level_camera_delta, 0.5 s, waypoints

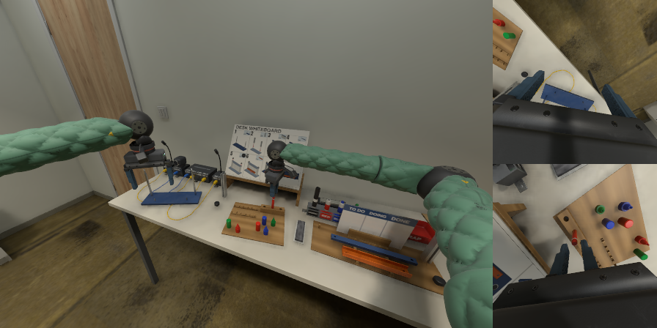R 130 456 634, 0 100 0, -53 0 -85, 24. L -333 320 500, 0 100 0, -97 0 -23, 110. Base. Camera 582, 0 44 90, 100 0 0

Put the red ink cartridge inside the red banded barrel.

R500517501 L500500500500500500500 B500500500
